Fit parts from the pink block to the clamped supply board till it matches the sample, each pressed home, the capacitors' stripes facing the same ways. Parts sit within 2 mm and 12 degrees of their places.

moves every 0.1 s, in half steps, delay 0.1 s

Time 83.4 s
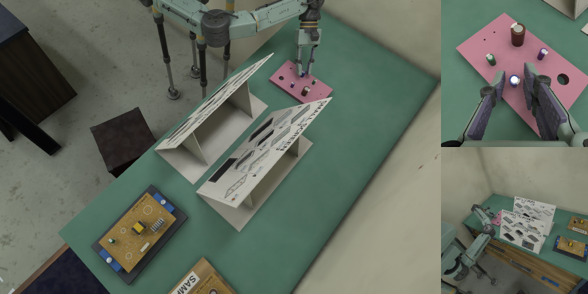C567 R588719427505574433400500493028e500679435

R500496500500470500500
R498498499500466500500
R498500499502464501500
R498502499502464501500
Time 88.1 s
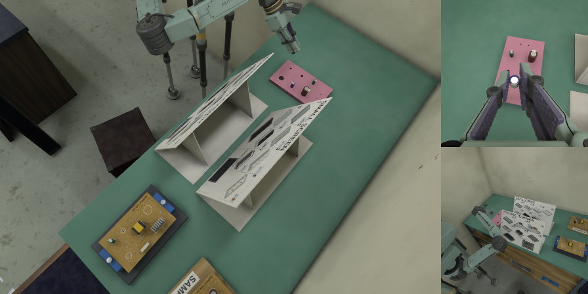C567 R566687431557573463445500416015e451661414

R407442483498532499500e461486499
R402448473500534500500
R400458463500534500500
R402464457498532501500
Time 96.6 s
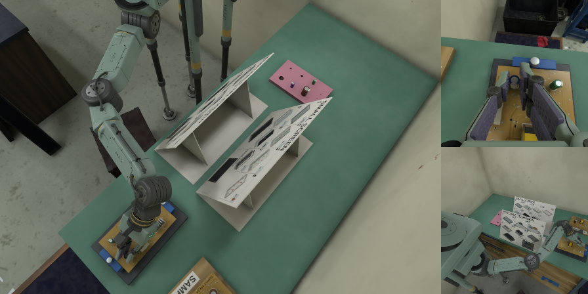C567 R439713257461572443418500557015e415684366

hold
R499520498
R501510498
R501502498
R501498498
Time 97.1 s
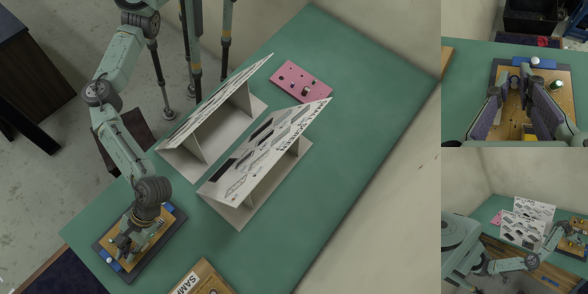C567 R439713257461573444418500557015e415684366

hold
R502498501
hold
hold
R502498501500500500511
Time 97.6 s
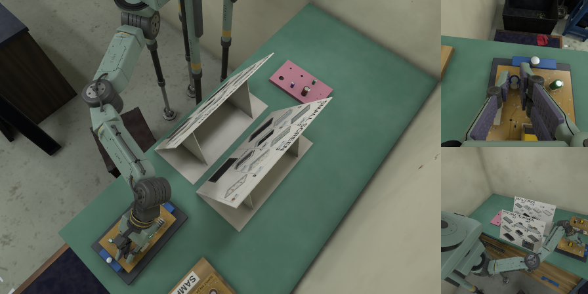C567 R439713257461574445418500557015e415684366

R502500501
hold
hold
R498502499
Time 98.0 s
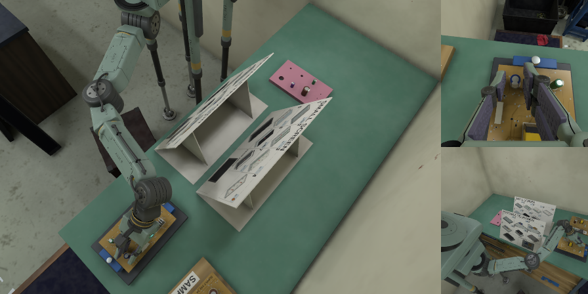C567 R440713257461574445418500557026e416684366

hold
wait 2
R500482500e501484502
R499460504500498500500
R493438517498492499500
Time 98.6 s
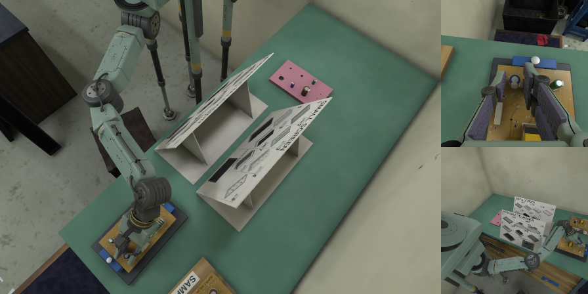C567 R439711257461574445418500557026e415681367

R486432533498484499503
R477438550499476502500
R473452563499470502500
R470460568498466501500
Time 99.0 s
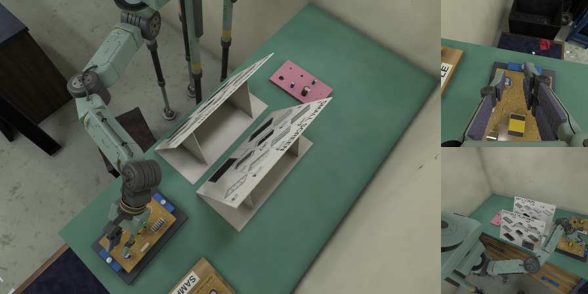C567 R436698265469573439411500545029e398677372

R473466565498468499500e403496549
R479474550500474500500
R486484533502482501500
R493494519
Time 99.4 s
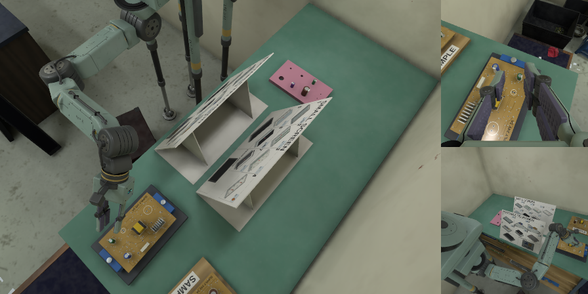C567 R431691277482572433403500526029e382677381

hold
R500500500500500500500
hold
R500500500 B499499500
B493496500
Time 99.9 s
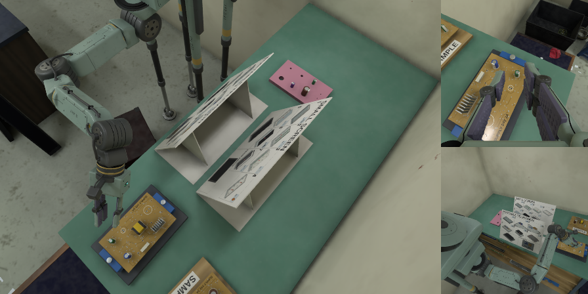C567 R431691279483572432403500524029e382677381

B481489500
B468482500
B458475500
B451471500
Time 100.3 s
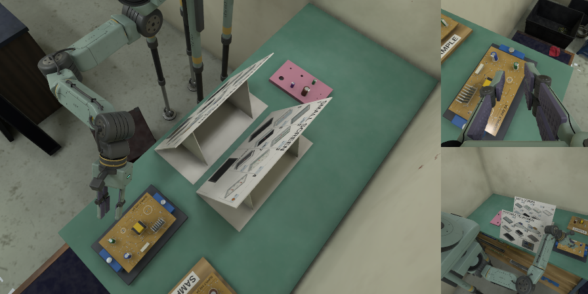C567 R432691289483572433403500524029e383677395

B449470500
B450471500
B455473500
B465479500
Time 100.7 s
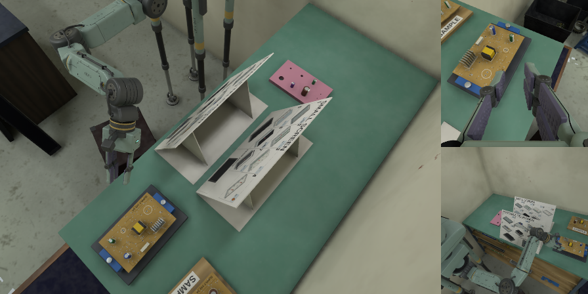C567 R435691314483572432403500524029e386677419

B477486500
B490494500
hold
hold
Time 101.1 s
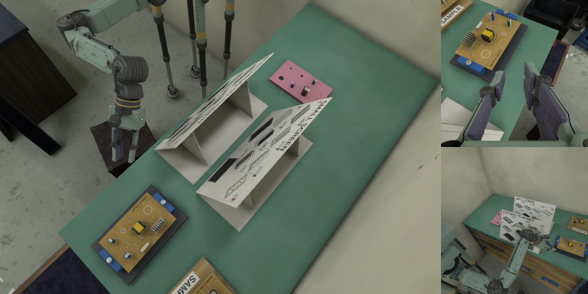C567 R435690324483572432403500524029e386677426

hold
hold
hold
hold
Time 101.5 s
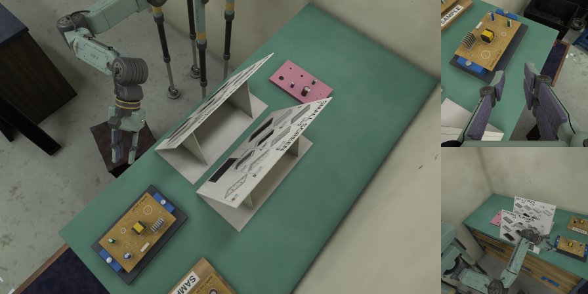C567 R435691323483572433403500524029e386677426

hold
hold
R511494518500496500500
R524486538500492500500
R541478560500488500500
